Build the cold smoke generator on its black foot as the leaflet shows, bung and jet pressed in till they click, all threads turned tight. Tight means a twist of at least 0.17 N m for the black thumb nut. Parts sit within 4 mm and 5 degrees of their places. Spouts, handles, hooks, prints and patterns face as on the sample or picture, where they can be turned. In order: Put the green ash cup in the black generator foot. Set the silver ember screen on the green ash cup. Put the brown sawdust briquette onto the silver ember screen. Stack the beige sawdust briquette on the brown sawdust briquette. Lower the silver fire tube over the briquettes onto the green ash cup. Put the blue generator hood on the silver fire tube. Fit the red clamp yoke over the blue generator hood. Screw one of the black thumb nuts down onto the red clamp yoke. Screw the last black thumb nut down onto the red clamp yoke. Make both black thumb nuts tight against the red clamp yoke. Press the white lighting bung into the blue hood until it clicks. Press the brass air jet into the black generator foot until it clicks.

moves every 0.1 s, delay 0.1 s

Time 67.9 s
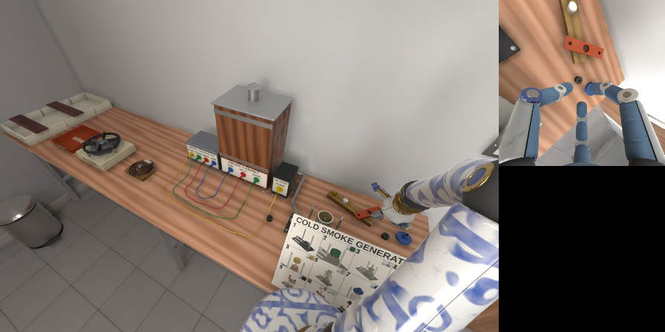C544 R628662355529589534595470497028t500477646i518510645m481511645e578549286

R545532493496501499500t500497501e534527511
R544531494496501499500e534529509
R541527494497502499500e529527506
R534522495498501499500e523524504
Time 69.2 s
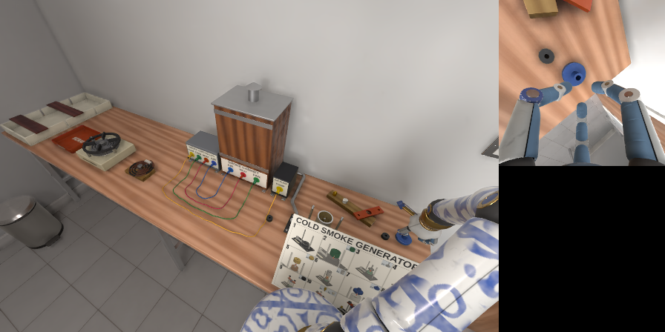C544 R654680351532591527595468497036t500474647i522513647m477513647e597566290

R501502503497500504500
R502502504495500506500
R503503505493500508500
R503505506492500509500
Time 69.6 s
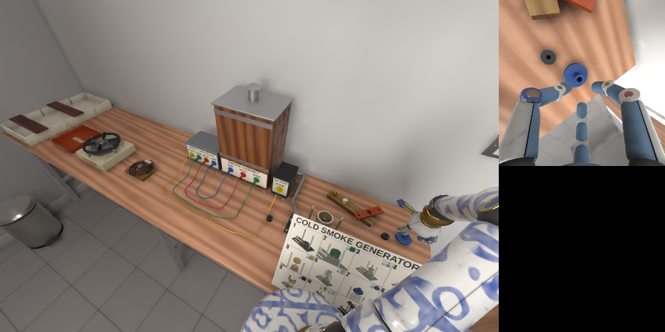C544 R654681352526594522596473498036t500474647i522513647m477513647e600569290

R504508507491500511500
R504509508490500512500
R503511507491500511500
R502514505492500509500
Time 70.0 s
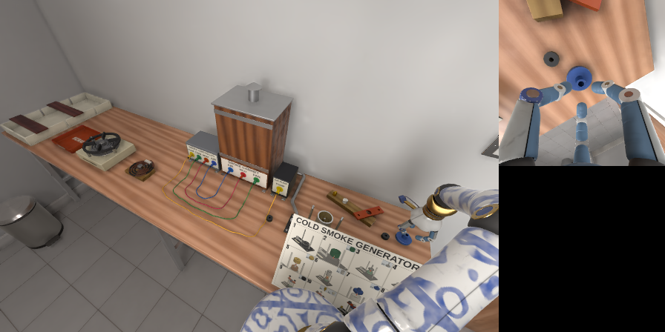C544 R656685355509599507600491501036t500474647i522513647m477513647e606584295

R501517504495500507500
R501518502497500504500
R500514501
R500509500
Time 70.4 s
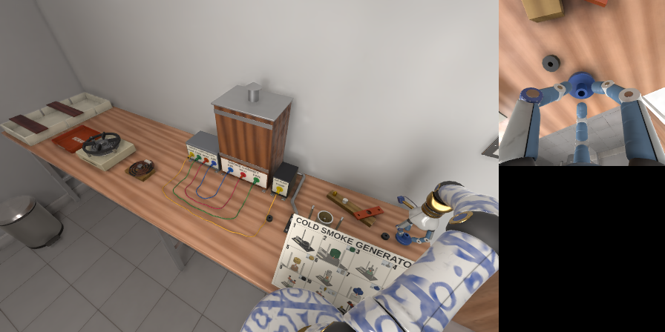C544 R656691356500600500600500501036t500474647i522513647m477513647e608594299

R500504500
hold
R500500500
hold
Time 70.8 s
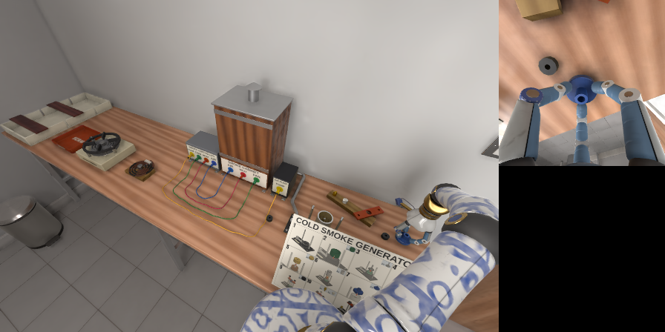C544 R656694356500600500600500501036t500474647i522513647m477513647e608596300

Rt500503500i498499500m503498500
Rt500505500i496498500m505497500
Rt500505500
Rt500505500i496497500m505497500
Rt500505500i496497500m505497500
Rt500505500i496497500m505497500
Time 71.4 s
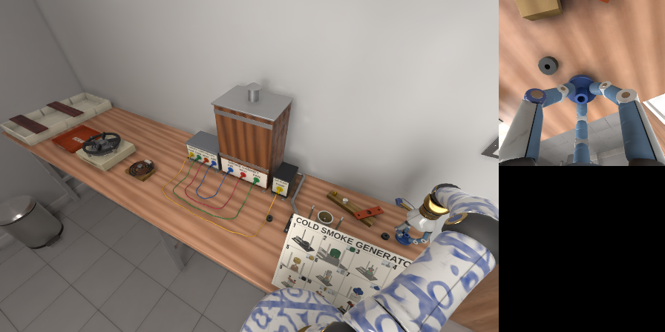C544 R656694356500600500600500501026t500479647i519511647m482510647e608596300

Rt500505500i496498500m505497500
Rt500505500i495498500m505497500
Rt500501500i495498500m501499500
Rt500504498i494497497m507496496
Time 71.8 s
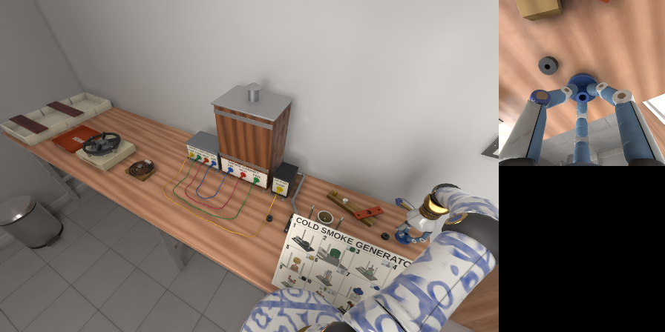C544 R656694356500600500600500501017t500484647i515509647m486508648e608596300

Rt500509495i488493493m513493492
Rt500512494i486492491m516492490
Rt500509495i489493493m512494493
Rt500508496
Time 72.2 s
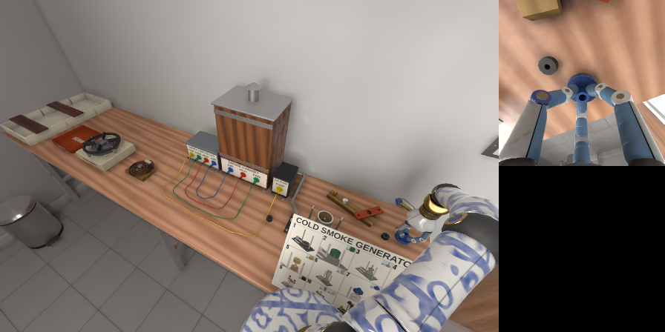C544 R656694356500600500600500501014t500486646i514508647m488506646e608596300

hold
Rt500509496
hold
R500499500i487493493m513494493
R500494500i487492493
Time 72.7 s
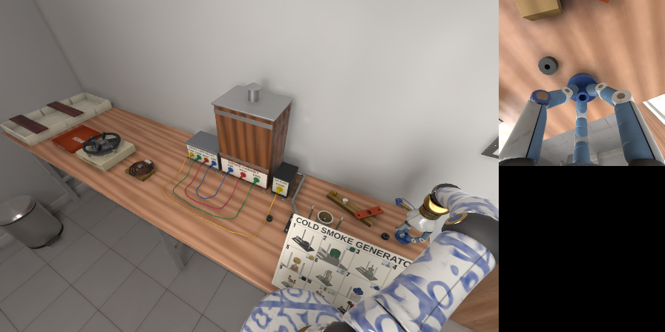C544 R656694356500600500600500501014t500486646i514508646m488506646e608596300

R499488500t500510495
R494479500502500498500i487492492m514494493
R487471500505500496500i486492492
R477466500507500493500m514493492e485449481
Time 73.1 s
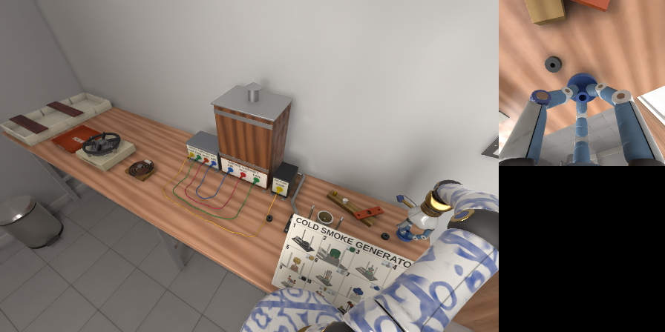C544 R654687356503600503600497501014t500486646i514508646m488507646e607591298

R468466500509500492500t500512494i484491491m516492491
R463468500510500492500
R461470501511500492500
R459471501510500492500
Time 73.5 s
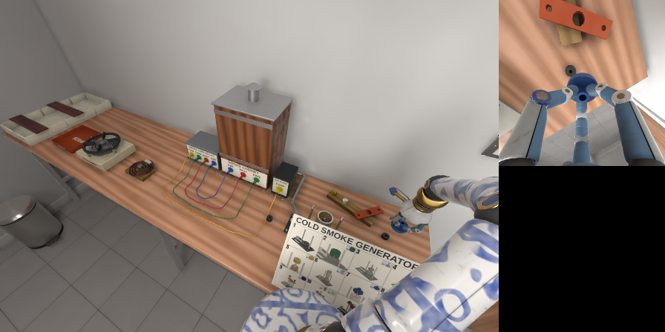C544 R641673357515597517599485500013t500486646i514508646m488506646e598568291

R458470501509500493500
R458469502508499496500
R458469503506499498500
R457469503503499499500
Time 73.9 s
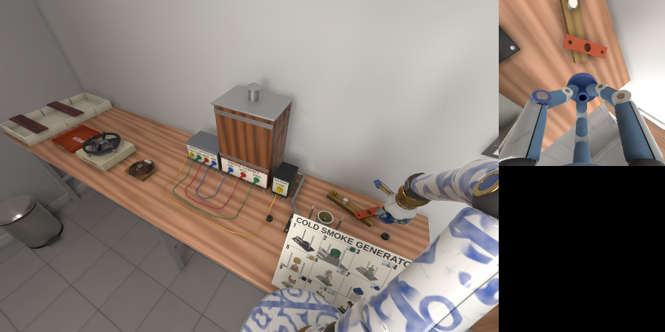C544 R621658358524592531597475498013t500486646i514508646m488506646e576547284

R456471503501499501500
R455474503498499504500
R454477503495499506500e481491490
R453481503492499507500e487495495
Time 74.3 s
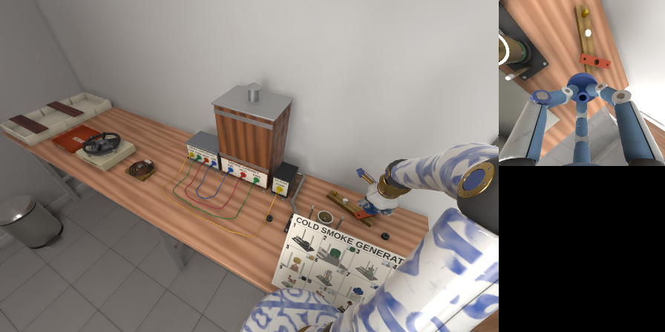C544 R604647359522593531597478499013t500486646i514508646m488506646e566541280

R453486503489500508500
R454492503487500509500
R456497503487499510500i484490490m516493491
R459505502487499509500
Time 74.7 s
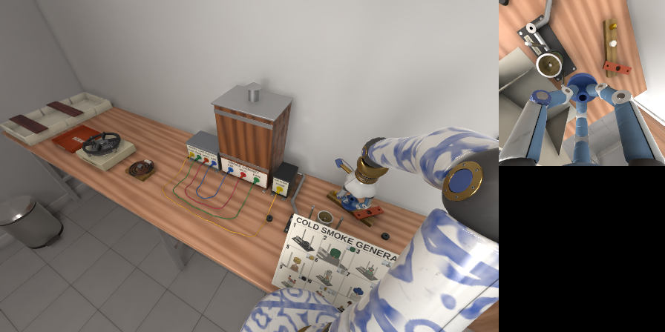C544 R584642360511598516599488501013t500486646i514508646m488506646e561540280

R464513501487500508500
R476522501491500506500
R488527500495500504500
R495522499
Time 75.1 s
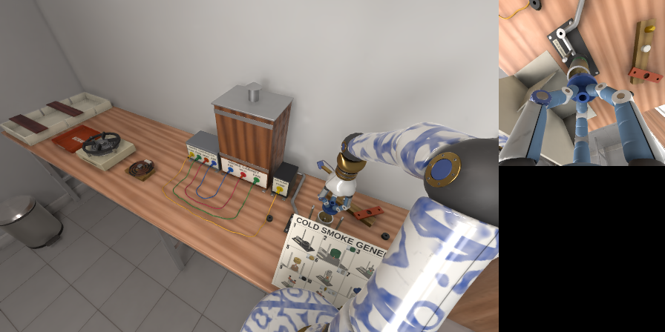C544 R570651359501600501600499503013t500486646i514508646m488507646e564545290

R498515500
R500507500
hold
hold
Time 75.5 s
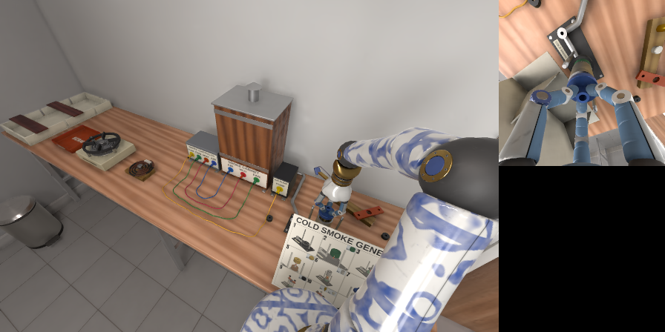C544 R569655360501600500600499503013t500486646i514508646m488507646e565546293

hold
R500501499
R500503498499500499500
R500507498
R500509499e505504503
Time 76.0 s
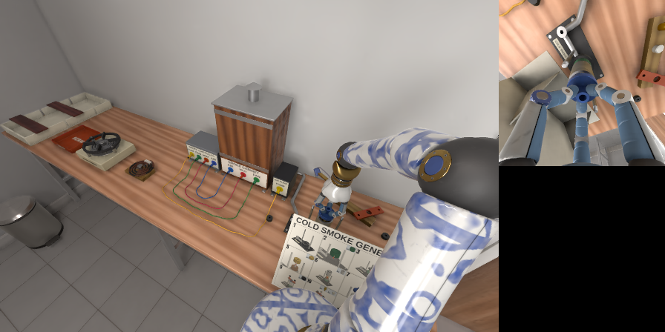C544 R570657359502600499600499503013t500486646i514508646m488507646e565547293

R500508500
R500506500
hold
hold
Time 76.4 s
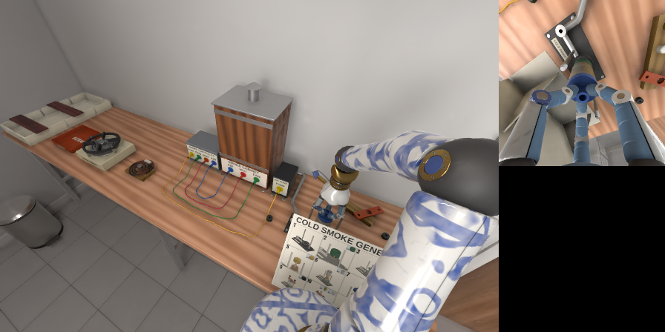C544 R569659359502600499600498503013t500486646i514508646m488507646e567548294

hold
Rt500506497i492495495m508497496
Rt500501500i499500500m501500500
Rt500499500i501500500m499500500
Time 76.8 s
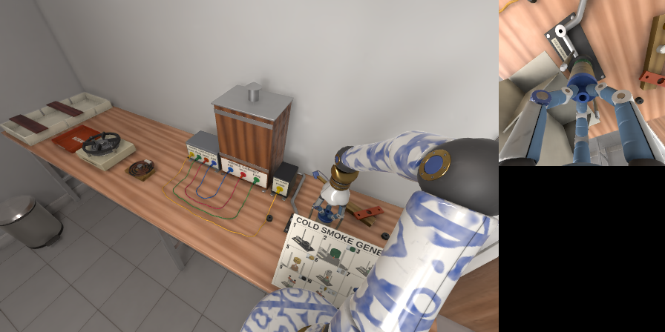C544 R569659359502600500600498503014t500486646i514508646m488507646e567548294

Rt500498500i501500500m499501500
Rt500498499i501501499m498501499
Rt500497500i502501500
Rt500494500i506504500m493504500
Ri505503500m494503500
Rt500496500i503502500
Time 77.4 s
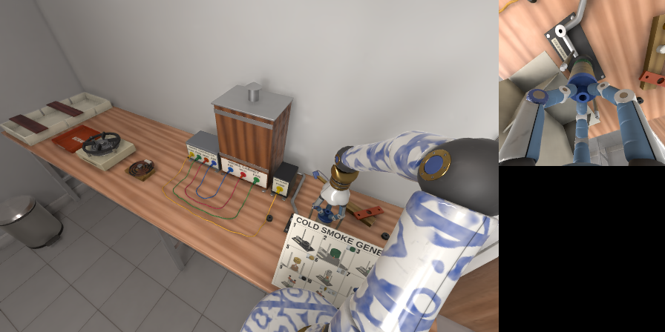C544 R570659359502600500600498503022t500481646i518510646m485509646e567548294

Rm498501500
Rt500499500
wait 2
R500495500
R501488500501499500500t500496500i503502500m497502500
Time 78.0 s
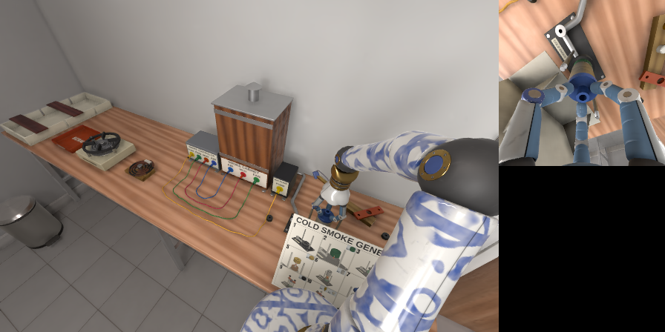C544 R569659359502600499600498503031t500477646i521512646m480511646e566547294

R504477501503497499500t500490500i507505500m492505500
R509471503505493498500t500486500i512507500m487508500
R516475506508486495500t500487500i512507500m488507500
R525483509511479492500
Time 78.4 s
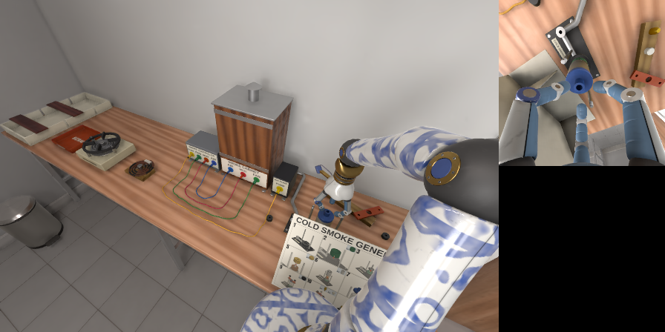C544 R572649360504600506599496511051t500466646i528517646m472516646e564543287

R530492511513475490500
R533500512512473488500
R535507513509472487500
R536513513507472486500e519507502
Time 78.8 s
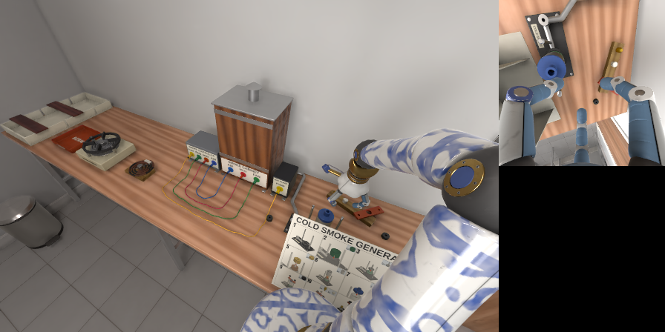C544 R586647366513596526586476544064t500460646i535520646m466520646e566542283

R537518513505472485500e523511506
R537521513502472484500
R536524514499472484500
R536526513497473485500
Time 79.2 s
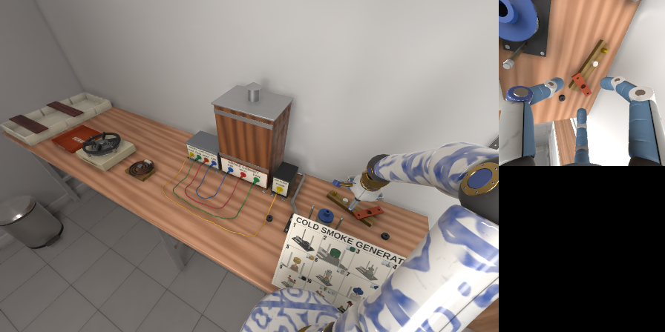C544 R600653371520591536559459570064t500460646i535520646m466520646e574546285

R535528513496473485500
R534530512494473486500
R533531512492473487500
R532531511491473488500
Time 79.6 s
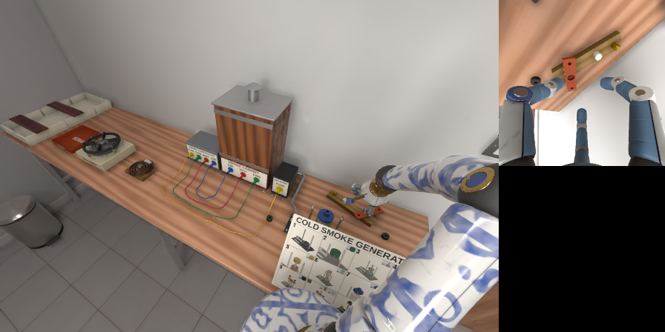C544 R615665377524589539516457589064t500460646i535520646m466520646e585557292

R527529509491475490500
R521526507491479493500
R515519505493485495500
R509511503496491497500
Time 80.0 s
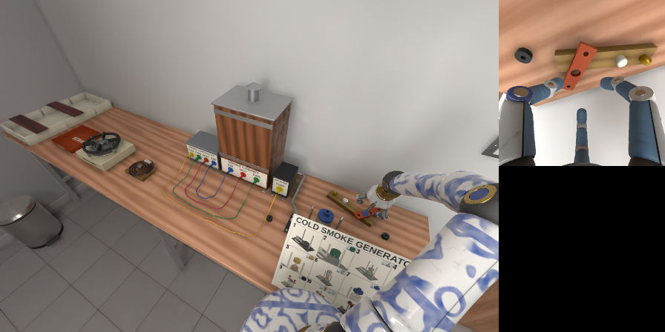C544 R627677381523591535477470593064t500460646i535520646m466520646e598571296

R504504501
R501501500
R500500500500500500500
hold
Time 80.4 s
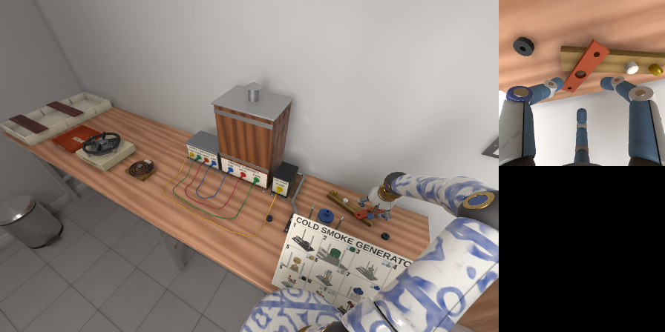C544 R629680381522592533469474591064t500460646i535520646m466520646e600575296

hold
R500500501499500500500
R500501502497500501500
R500502503495500503500
R501503503492500505500
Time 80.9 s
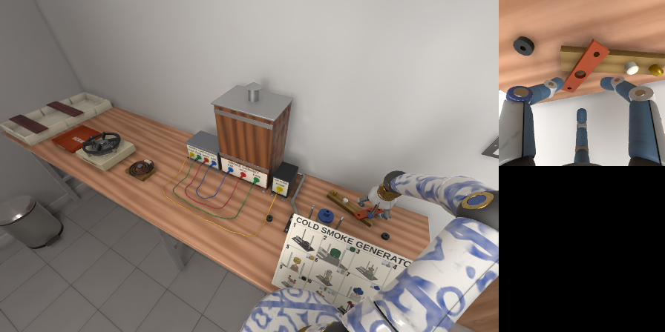C544 R629680382522592532469476592064t500460646i535520646m466520646e601576297

R502505505489500507500
R501508507487500509500
R501512508487500509500
R501515507487500509500
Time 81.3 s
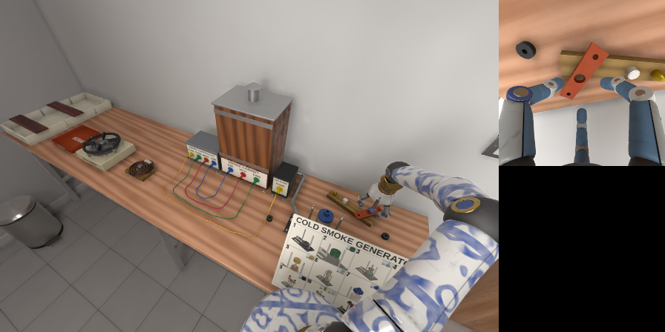C544 R630683383512598517471487595064t500460646i535520646m466520646e603586302

R501518505489500507500
R500520503493500504500
R500517501497500501500
R501511500
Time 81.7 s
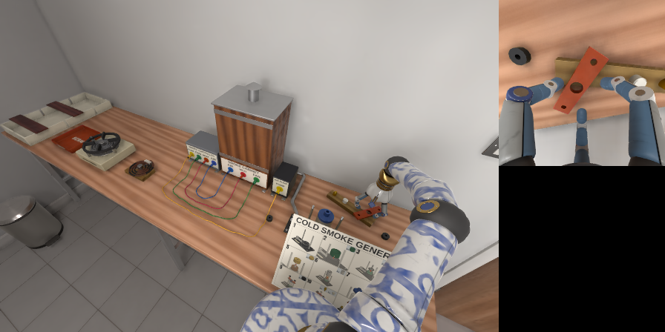C544 R629691385501600501471499596064t500460646i535520646m466520646e601602312

R501505500
hold
hold
Rt500505500i496498500m504498500
Rt500511500i491495500m509495500
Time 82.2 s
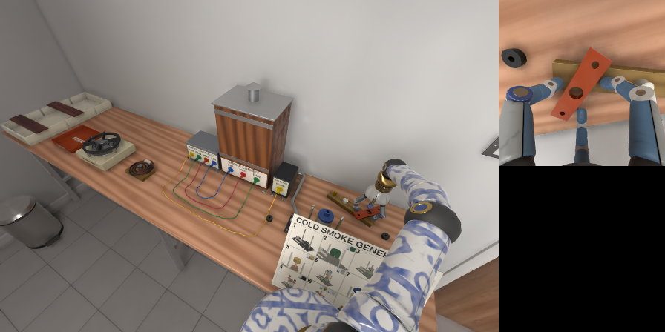C544 R630693385501600500471500596064t500460646i535520646m466520646e601604313

hold
Rt500501500i498499500m502499500
Rt500503499i495497499m505497498
R500502501t500505498i494496498m506496497
hold
